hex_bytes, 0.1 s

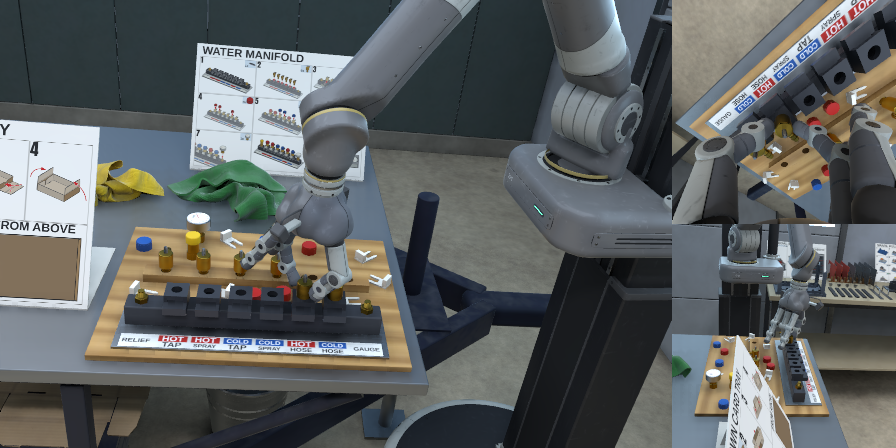R 14 601 865, -6 100 7, -79 -9 61, 24, tips 0 -25 176, 30 98 176, 0 22 178, -30 98 176. Camera 707, 5 49 87, 99 -10 0

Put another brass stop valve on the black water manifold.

802800804800800800CF48007ED7FF8007F38028008008008007F2802
